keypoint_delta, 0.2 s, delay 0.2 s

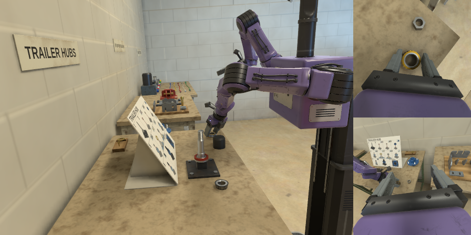R 273 143 1450, -89 30 -35, -37 -1 93, 94. L 158 433 1226, -28 84 46, 85 0 52, 52. Base. Camera 461, -2 26 96, 100 7 0

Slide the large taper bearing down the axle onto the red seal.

R500500500 L494445455482501493505501499 B500500500
